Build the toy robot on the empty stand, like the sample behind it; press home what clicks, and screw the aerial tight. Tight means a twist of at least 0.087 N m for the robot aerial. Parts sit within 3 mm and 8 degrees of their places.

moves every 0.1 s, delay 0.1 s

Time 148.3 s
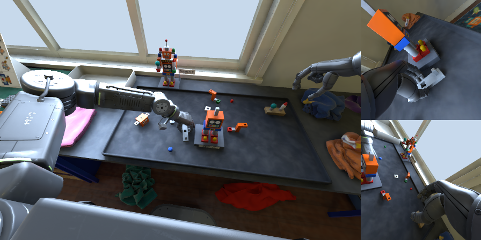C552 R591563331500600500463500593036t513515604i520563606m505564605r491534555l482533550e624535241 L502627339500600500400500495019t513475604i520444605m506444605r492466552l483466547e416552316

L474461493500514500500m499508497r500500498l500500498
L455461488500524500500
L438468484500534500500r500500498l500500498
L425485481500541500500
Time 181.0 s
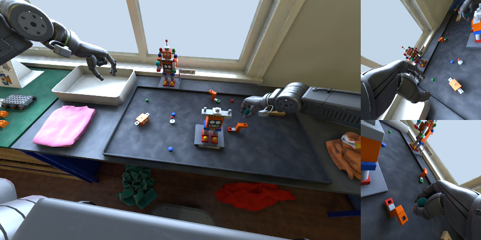C552 R563610344501600500459500591008t512527604i520547606m504549605r491535547l482535543e615540268 L434563355500600500437500422030t513482604i520440605m505439605r491466555l482467549e376537278

R479528488
R490521493t502513496m501496498r500501500
R497513497500499500500t502510497i498491497m501497499
R499506498
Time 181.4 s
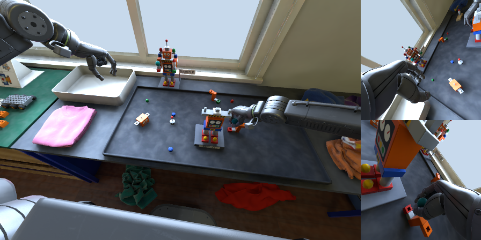C552 R556618341500600500456500590008t512527604i520547606m505549605r491535547l482535543e614544270 L434563355500600500437500422030t513482604i520440605m505439605r491466555l482467549e376537278

hold
hold
hold
R500500499
R500501500500499502500
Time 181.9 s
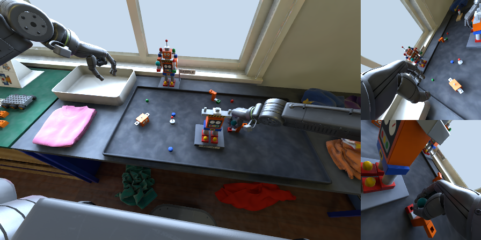C552 R556619340500600500455500589009t512527604i520547606m506549605r491536547l482535543e614544270 L434563355500600500437500422030t513482604i520440605m505439605r491466555l482467549e376537278

R499503500501499503500
R499504500
R500506499
R500507499
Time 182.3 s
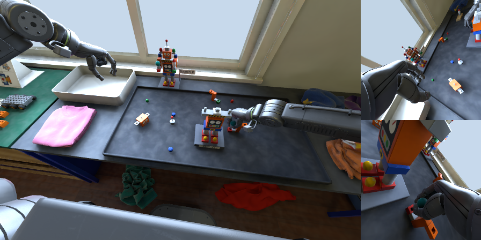C552 R556621341498600501455498589009t512527604i520547606m506549605r491536547l482535543e614545270 L434563355500600500437500422030t513482604i520440605m505439605r491466555l482467549e376537278

R500508499
R500507499
R500507499
R500507499
